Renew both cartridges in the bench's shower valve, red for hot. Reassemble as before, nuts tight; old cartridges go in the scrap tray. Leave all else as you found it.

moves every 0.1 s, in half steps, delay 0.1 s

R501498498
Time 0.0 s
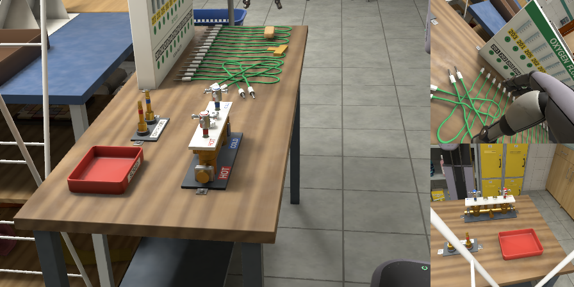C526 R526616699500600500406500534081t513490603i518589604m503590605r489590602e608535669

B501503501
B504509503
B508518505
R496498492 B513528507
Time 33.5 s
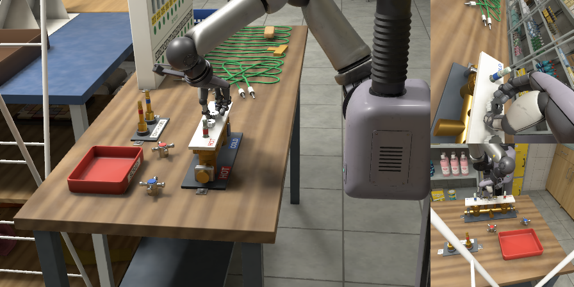C526 R488649585501600500571499570025t513520604i520557605m505557605r492534555e538578585

Rt500501500i500499500m500499500
Rt500508499i499497499m500497499r500500499
Rt501514497i499494498m500496498r500500497
Rt501513497m500495498
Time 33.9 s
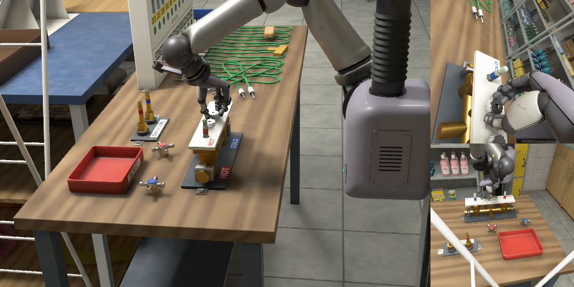C526 R488649585500600500575500566022t513521604i520555606m505555605r492534555e538577584

R501498498500484500500t501512497i499492498m500493498
R501498498500440500500r500500498
R500498500500394500500t501510498m500494498r500500498
R501498498500362500500i499494498m500495498r500500498e571474534
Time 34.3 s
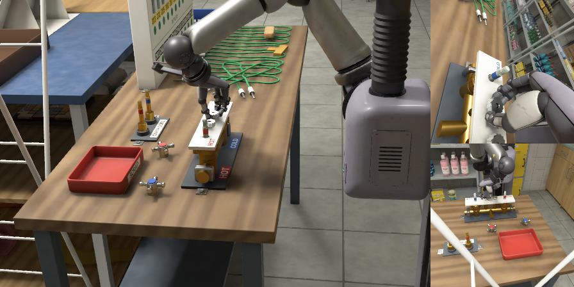C526 R488649585500600500568500573019t513523604i520554605m505554605r492534552e539577584

R501498498500350500500r500500498e583482560
R501500498500348500500t501512497i499493498r500500498e581514610
R501500496500348500500t500513496m500494498r500501498e570564666
R501500496500348500500t500514496i499492498e559624703
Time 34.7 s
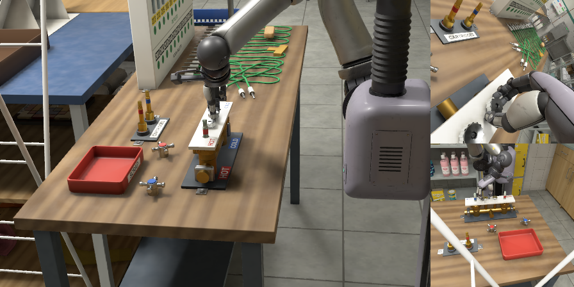C526 R488649585500600500491501600019t514522604i520554605m505554605r492534549e552574593

R499500494499348502500t499513496r500501499e551674702
R500498497499350502500t499512497i498490497m500493497r500501499e558684663
R500498500499352502500
R501500498499354502500
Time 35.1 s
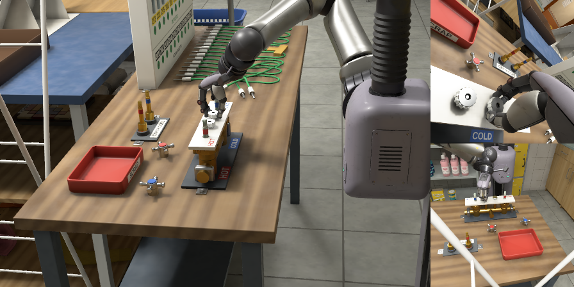C526 R488649585501600499416501554019t512524604i520555606m505555605r492535548e562598625

R501500498499354502500
R501500498499356502500t502512496i499492497r500501499
R501500498499360502500
R501500498500360500500
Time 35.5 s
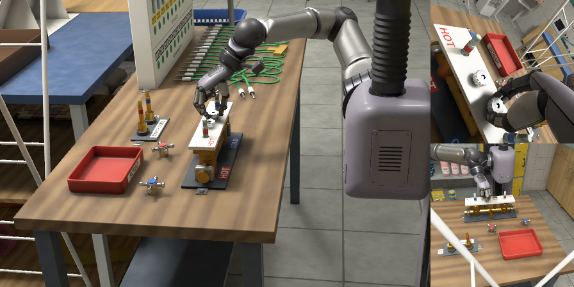C526 R488649585501600500404501472019t512523604i520554605m505555605r492536547e570616635

R501498498500358500500
R501498498500352500500
R501498498497350500500
R501498498497348500500
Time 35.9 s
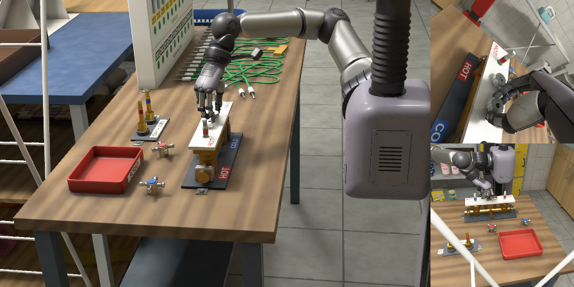C526 R488649585501600501456501410019t513523604i520554605m505554605r492537546e564615633

R501498498497346500500e387478451
R501498498499346502500
R501498498499350502500t501510498i499493499m500494498
R501498498500388500500t500504499i500497499m500497499
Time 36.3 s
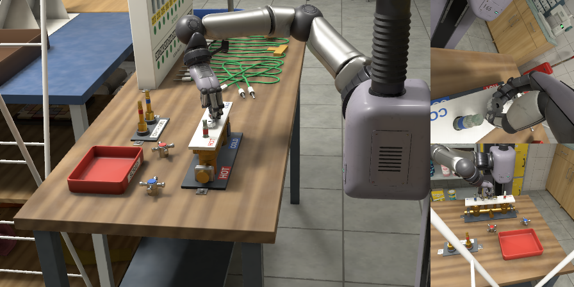C526 R488649585500600500543500410019t513523604i520554605m505554605r492537546e545610626

R501498498500442500500t500499500i500501500m500501500
R503498500500518500500t500499500i500502500m500502500
R503498500500584500500t499497500i500503500m500503500
R503498500500628500500t499497500i500504500m500504500e583516555
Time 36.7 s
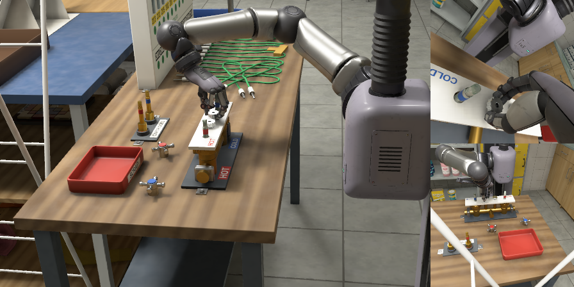C526 R488649585500600500577500437022t513521604i520556605m505556605r492537546e537609620

R501498498500646500500t500497500
R501498498500650500500t500499500
R501498498500652500500t500499500m500502500r500498504
R501498496500650500500i500501500m500503500r500499504
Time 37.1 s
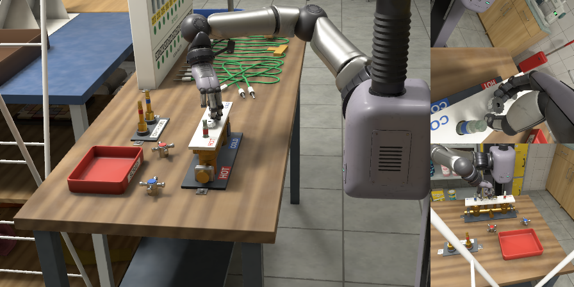C526 R488649585500600501509501400028t513519604i520560605m506559605r492537546e553611630

R499498494497648500500r500499504e587534526
R499498494497644500500r500499503
R501498496497640500500r500499504
R500498497499640502500r500499504e517488497
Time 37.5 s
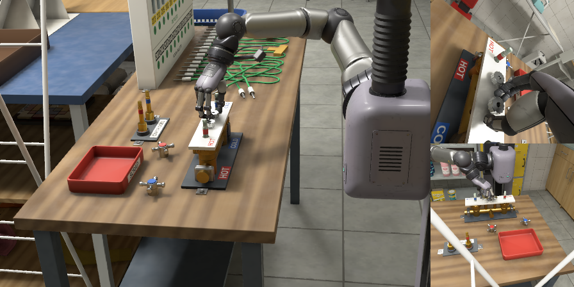C526 R488649585501600501430501429030t513518604i520561605m506561605r492535551e568616635

R500498497500642503500e490470490
R497498498500646503500
R497496498500648503500r500500501
R496496499500652503500t500499500
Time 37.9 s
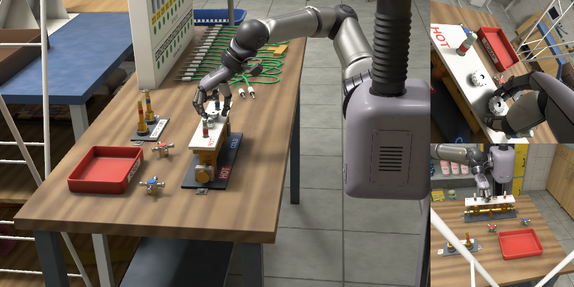C526 R489649585501600500401501515030t512518604i520561605m506562605r492534555e566607631

R498498499500652503500e413390412
R498498499502654501500
R498498499502652501500
R500498497502652501500
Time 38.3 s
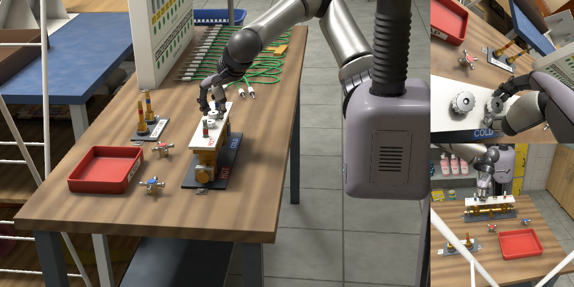C526 R488649585501600500440501580031t512518604i520561605m506562605r492534555e555593620

R500498497502652501500e430450393
R502500497502652501500e447446375
R507500500503652500500e459444359
R504494501500630503500t500507500i499495500m499500500e472456371
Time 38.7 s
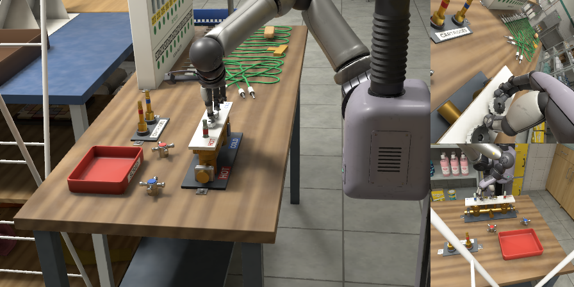C526 R488649584501600500525499597031t512517604i520561605m506560605r492534555e542583601

R497494498500584503500t500510500m499500500e482474408
Rt500504500i500495500
Rt501497500i500495500
Rt501502500i500498500m500499500
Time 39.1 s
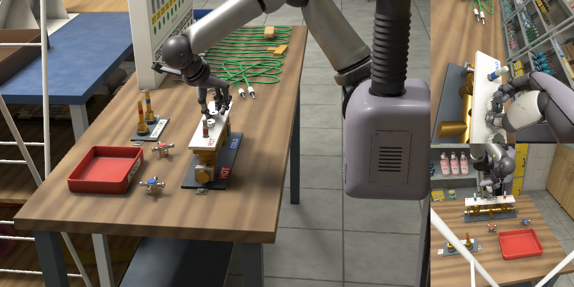C526 R488648585500600500575500567024t511522604i520557606m505561605r492534555e538577584

Rt502509498i499497499m500496499r500500499
Rt501512498i499496498r500500497
R501500498500500500500t501508498
R503500500500478500500i500495499m500498500
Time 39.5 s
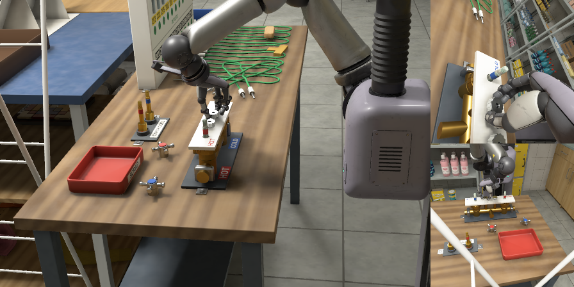C526 R488648585500600500575500566022t512523604i520556605m505558604r492534554e538577583

R503498500500432500500i500494499r500500498
R503498500500386500500t501508498r500500498e557476524
R503498500500358500500i499495499r500500498
R503498500500348500500t500510497m500498499r500500498e585488571
